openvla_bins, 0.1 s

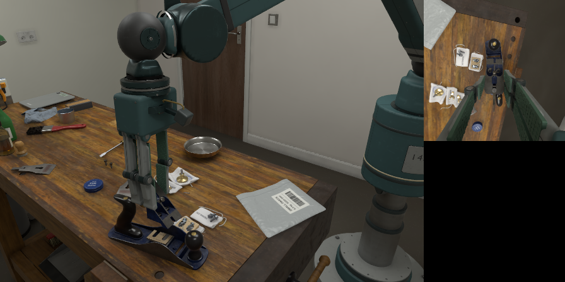R -123 101 664, 0 93 36, -51 31 -80, 49. Camera 526, -2 -90 -45

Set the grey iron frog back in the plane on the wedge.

127 134 129 129 124 127 61
